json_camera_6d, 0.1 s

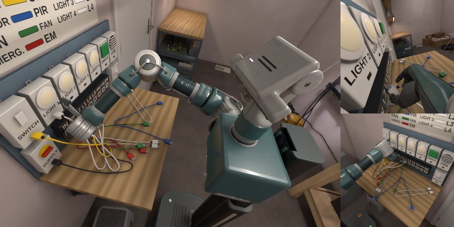R -390 -17 749, -70 2 72, 57 -59 57, 20, tips 15 23 125, 15 71 126, 7 43 74, -10 40 66, -21 39 59. Base. Camera 738, 15 -69 -71
{"arm": {"position": [-0.390, -0.017, 0.749], "rotation": [-0.436, -0.808, -0.397, 0.569, -0.589, 0.574], "gripper": 0.020, "thumb": [0.015, 0.023, 0.125], "index": [0.015, 0.071, 0.126], "middle": [0.007, 0.043, 0.074], "ring": [-0.010, 0.040, 0.066], "little": [-0.021, 0.039, 0.059]}, "base": [0.000, 0.000, 0.000]}

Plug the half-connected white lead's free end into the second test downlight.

{"arm": {"position": [-0.394, -0.013, 0.751], "rotation": [-0.435, -0.809, -0.394, 0.572, -0.587, 0.573], "gripper": 0.022, "thumb": [0.015, 0.021, 0.125], "index": [0.015, 0.073, 0.126], "middle": [0.007, 0.043, 0.074], "ring": [-0.010, 0.040, 0.066], "little": [-0.021, 0.039, 0.060]}, "base": [0.000, 0.000, 0.000]}
